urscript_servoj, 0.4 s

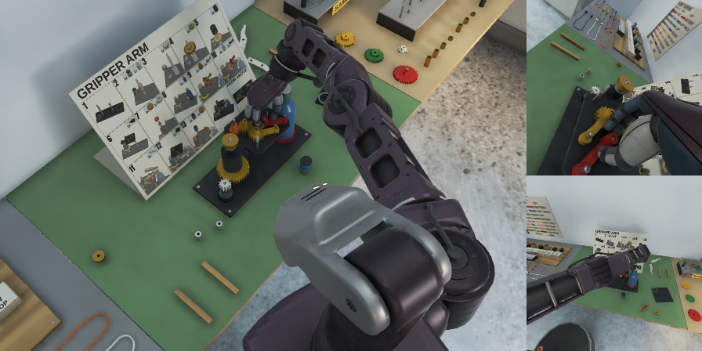R joints 82 21 -129 17 165 -81 -108, 590 -218 152, -2 -1 -100, -3 100 -1, 21, tips 13 22 104, 20 54 105, 5 56 105, -8 34 55, -18 33 49. Torso joints 710. Base. Camera -8 121 1022, 46 -26 -85, -49 -87 0
servoj([1.4226, 0.3725, -2.2429, 0.2982, 2.8727, -1.4162, -1.8899])
rq_move(190)
set_thumb([0.013, 0.022, 0.104])
set_index([0.020, 0.054, 0.105])
set_middle([0.005, 0.056, 0.105])
set_ring([-0.008, 0.034, 0.055])
set_little([-0.018, 0.033, 0.049])
set_torso([0.710])
set_base([0.000, 0.000, 0.0000])

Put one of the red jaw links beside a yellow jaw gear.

servoj([1.5281, 0.4791, -2.2507, 0.5451, 2.8419, -1.3044, -1.8120])
rq_move(182)
set_index([0.020, 0.060, 0.106])
set_middle([0.005, 0.057, 0.105])
set_little([-0.017, 0.033, 0.050])
set_base([0.000, 0.000, 0.0003])
